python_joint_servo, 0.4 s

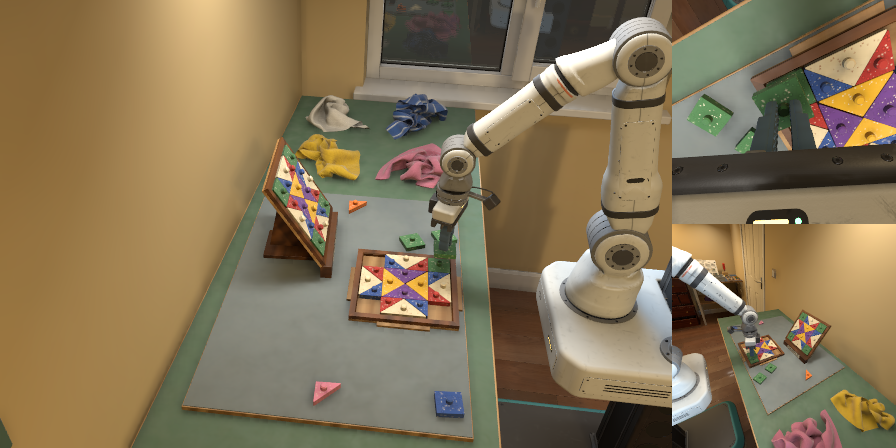R joints 5 4 132 -1 43 16, 408 -32 91, 0 -1 -100, 35 94 -1, 11. Torso joints 451. Base. Camera 522 1093 925, 10 -81 -58, -99 -13 2
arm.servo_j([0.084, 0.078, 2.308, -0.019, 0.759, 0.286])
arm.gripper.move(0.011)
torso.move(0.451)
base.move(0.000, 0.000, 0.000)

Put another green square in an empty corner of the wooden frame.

arm.servo_j([-0.180, 0.100, 2.283, -0.005, 0.763, 0.540])
arm.gripper.move(0.008)
